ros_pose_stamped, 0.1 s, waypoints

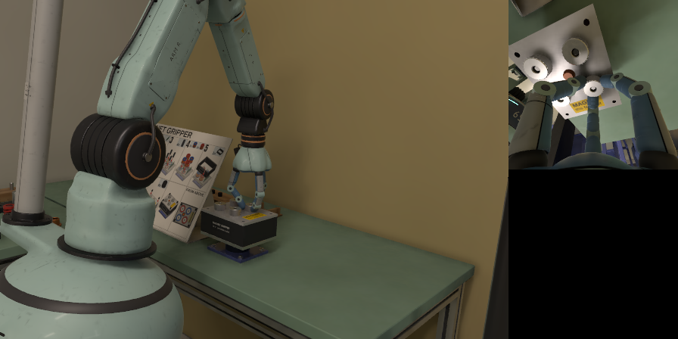R 389 75 121, 1 0 -100, 62 -79 1, 22, tips 0 -19 146, 17 9 146, -16 9 146. Base. Camera -478 -728 472, 72 66 -22, 68 -73 5
pose: {position: {x: 0.3894, y: 0.0751, z: 0.1213}, orientation: {x: 0.945, y: 0.328, z: 0.007, w: 0.002}}
gripper: {position: 0.0220}
thumb: {thumb_x: 0.0000, thumb_y: -0.0192, thumb_z: 0.1460}
index: {index_x: 0.0173, index_y: 0.0090, index_z: 0.1457}
middle: {middle_x: -0.0158, middle_y: 0.0089, middle_z: 0.1460}
base: {forward: 0.0000, left: 0.0000, turn_left: 0.000}

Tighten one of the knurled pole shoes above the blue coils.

pose: {position: {x: 0.3902, y: 0.0755, z: 0.1219}, orientation: {x: 0.945, y: 0.328, z: 0.009, w: 0.004}}
gripper: {position: 0.0083}
thumb: {thumb_x: 0.0010, thumb_y: 0.0078, thumb_z: 0.1300}
index: {index_x: -0.0174, index_y: -0.0042, index_z: 0.1208}
middle: {middle_x: 0.0127, middle_y: -0.0153, middle_z: 0.1210}
base: {forward: -0.0003, left: -0.0008, turn_left: 0.000}
